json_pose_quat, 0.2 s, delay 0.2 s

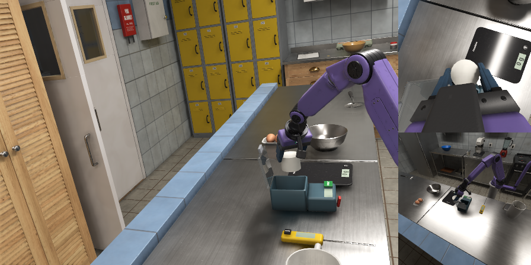R 482 -324 133, 28 -48 -83, -87 -50 0, 63. Camera 269 783 634, 41 -85 -32, -91 -38 -16
{"arm": {"position": [0.482, -0.324, 0.133], "rotation": [0.143, 0.829, -0.479, 0.250], "gripper": 0.063}}

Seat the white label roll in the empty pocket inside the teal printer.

{"arm": {"position": [0.463, -0.260, 0.147], "rotation": [0.187, 0.749, -0.591, 0.232], "gripper": 0.053}}
